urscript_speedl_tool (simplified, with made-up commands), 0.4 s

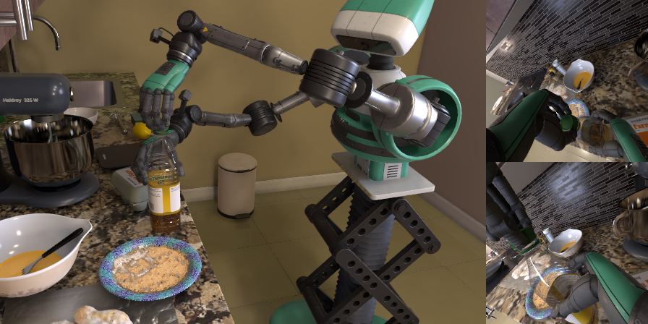R -177 465 930, 28 47 -84, -95 0 -32, 69, tips 14 -3 125, 21 81 125, 4 81 126, -13 80 121, -27 79 109. L -174 333 924, 1 100 -1, 58 0 81, 28, tips 15 -24 124, 21 -66 125, 4 -68 125, -12 -62 122, -28 -64 109. Camera 611, 2 42 91, 100 -5 0

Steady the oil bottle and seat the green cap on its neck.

right: speedl(in_tool([0.000, 0.000, 0.000, 0.00, 0.00, 0.00]), a=5)
right: rq_move(111)
right: set_thumb([0.000, 0.000, 0.000])
right: set_index([0.000, 0.000, 0.000])
right: set_middle([0.000, 0.000, 0.000])
right: set_ring([0.000, 0.000, 0.000])
right: set_little([0.000, 0.000, 0.000])
left: speedl(in_tool([-0.001, 0.009, 0.004, 0.00, 0.01, 1.94]), a=5)
left: rq_move(220)
left: set_thumb([0.000, 0.000, 0.000])
left: set_index([0.000, 0.000, 0.000])
left: set_middle([0.000, 0.000, 0.000])
left: set_ring([0.000, 0.000, 0.000])
left: set_little([0.000, 0.000, 0.000])
